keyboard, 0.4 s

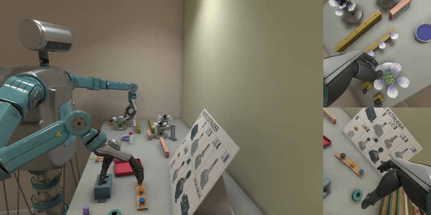R -126 364 574, 0 100 0, 99 0 17, 96, tips 15 -12 123, 21 106 124, 4 106 125. L -264 403 1463, -69 69 -22, -67 -73 -13, 0, tips 20 -49 121, 21 -76 126, 5 -35 77. Base. Camera 1356, 0 22 97, 100 -1 0

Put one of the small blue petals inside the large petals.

L> d19 r19 w5
